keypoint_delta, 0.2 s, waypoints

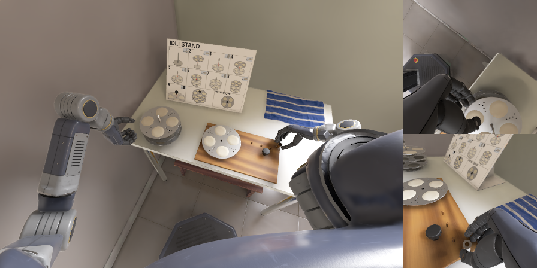R 356 668 369, -45 87 -22, -45 0 89, 22, tips 15 29 125, 21 67 125, 4 65 126, -13 67 121, -28 70 110. L -268 529 366, 40 61 68, 38 -79 49, 27, tips 15 -26 125, 21 -67 126, 4 -67 125, -13 -68 121, -28 -70 109. Base. Camera 710, 0 85 53, 100 0 0

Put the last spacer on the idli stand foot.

R500508500496500508504500492t500505500i500495500m500494500r500495500l501494500 L500500500499503498502496502t500500500i500500500m500501500r500500500l500500500 B500500500
